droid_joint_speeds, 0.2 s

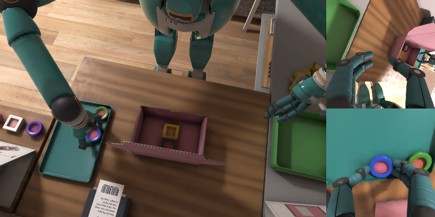R joints 93 62 -90 83 -86 68 48, 548 -266 20, 0 1 -100, -99 12 0, 46, tips 0 -32 145, 12 32 146, -12 31 146. L joints 33 60 11 118 -97 94 -32, 457 298 172, 31 -43 -85, 28 -81 52, 34, tips 0 26 146, 12 -25 146, -12 -24 147. Torso joints 443. Base. Camera 751 19 817, -39 -6 -92, -14 99 -1

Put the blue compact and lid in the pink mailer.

[0.10, 0.09, 0.04, 0.10, 0.05, 0.12, 0.03, 0.75, 0.000, -0.006, 0.003, 0.000, 0.005, 0.003, 0.000, 0.010, 0.006, -0.01, 0.00, 0.01, 0.00, 0.00, 0.00, 0.00, 0.73, 0.000, 0.000, 0.000, 0.000, 0.000, 0.000, 0.000, 0.000, 0.000, 0.000, 0.000, 0.000, 0.00]
